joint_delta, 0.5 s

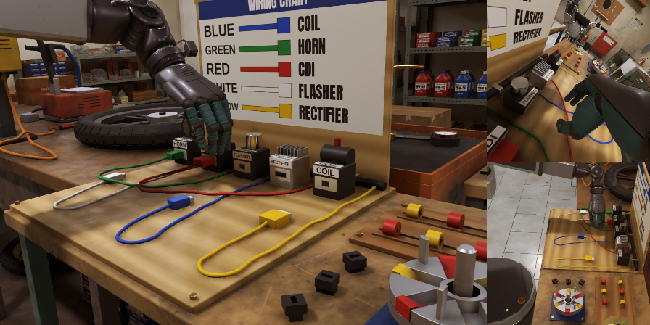R joints 24 82 125 -40 -75 95, 596 -367 82, 10 -7 -99, -31 -95 4, 39, tips 15 21 122, 21 74 123, 4 75 123, -13 76 120, -28 77 107. Torso joints 715. Camera -24 -729 237, 87 43 -26, 43 -90 -5

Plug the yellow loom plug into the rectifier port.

R626496490521577401499t500500500i500500500m500500500r500499500l500500500
